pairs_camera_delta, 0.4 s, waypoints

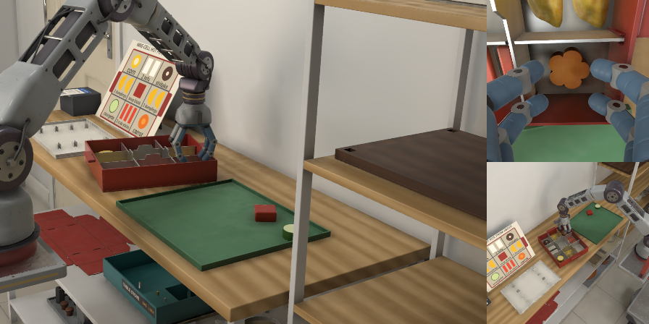R -137 -16 1918, -4 95 31, 93 -7 35, 41, tips 19 -29 147, 18 29 146, -18 28 146, -18 -28 146. Base. Camera 657, 4 -95 -31

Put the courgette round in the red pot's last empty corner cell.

position x=+1 y=-21 z=-7 grip=+1 thumb thumb_x=+0 thumb_y=+0 thumb_z=+0 index index_x=+0 index_y=+0 index_z=+0 middle middle_x=+0 middle_y=+0 middle_z=+0 ring ring_x=+0 ring_y=+0 ring_z=+0 | base forward=+0 left=+0 turn_left=+0.0
